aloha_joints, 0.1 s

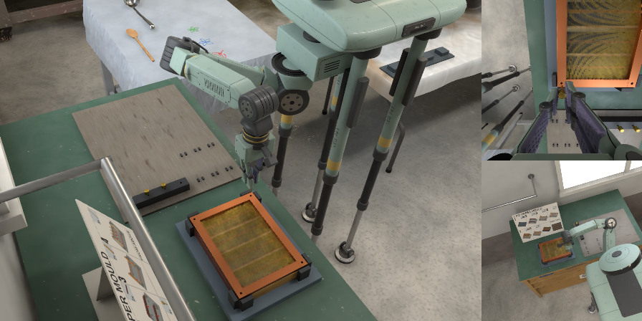R joints 27 111 -67 121 -60 98 10, 502 233 132, 0 0 -100, 100 0 0, 11. Torso joints 570. Base. Camera 963 899 990, -38 -60 -70, -86 50 4
[0.471, 1.942, -1.161, 2.108, -1.041, 1.706, 0.183, 0.09, 0.570, 0.000, 0.000, 0.000]

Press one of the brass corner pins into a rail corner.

[0.466, 1.940, -1.182, 2.123, -1.056, 1.696, 0.192, 0.00, 0.570, 0.000, 0.000, 0.000]
